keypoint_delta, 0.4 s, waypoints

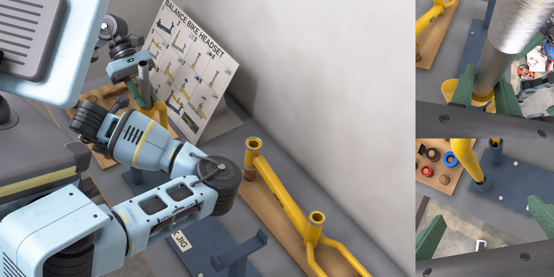R -200 1034 944, 18 88 44, 93 0 -38, 110. L -135 968 1045, 45 57 -68, -83 0 -55, 25. Base. Camera 1276, 2 73 69, 100 -2 0

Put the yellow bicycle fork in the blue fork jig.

R500500500 L500535501520499514478499486 B500500500
